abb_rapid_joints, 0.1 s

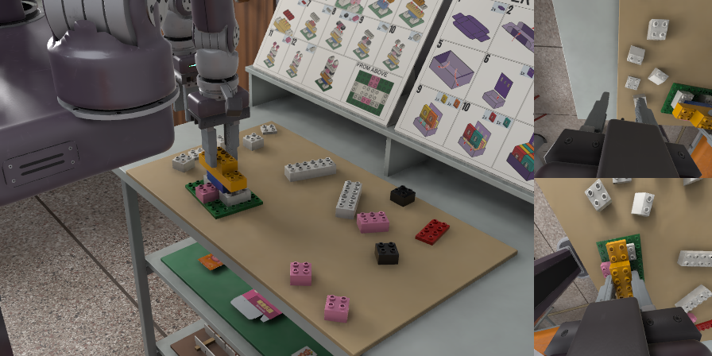R joints -40 48 33 86 1 13 -44, 350 55 92, 0 1 -100, 99 -13 0, 30. L joints 9 38 42 91 0 9 -17, 395 241 106, 0 0 -100, -14 -99 0, 48. Torso joints 829. Base. Camera -222 -811 639, 53 68 -50, 79 -62 -1
T_ROB_R: MoveAbsJ [-39.9,47.8,32.9,85.9,1.2,13.2,-43.7], vmax, fine, tool0;
T_ROB_R: g_MoveTo 30.5;
T_ROB_L: MoveAbsJ [8.8,37.7,42.4,90.7,-0.1,9.0,-16.6], vmax, fine, tool0;
T_ROB_L: g_MoveTo 48.5;
Set_torso [829.5];
Set_base [0.0,0.0,0.0];

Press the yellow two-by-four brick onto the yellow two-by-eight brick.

T_ROB_R: MoveAbsJ [-40.0,48.1,32.9,85.6,1.2,13.2,-43.6], vmax, fine, tool0;
T_ROB_R: g_MoveTo 48.5;
Set_base [-0.1,0.1,0.0];
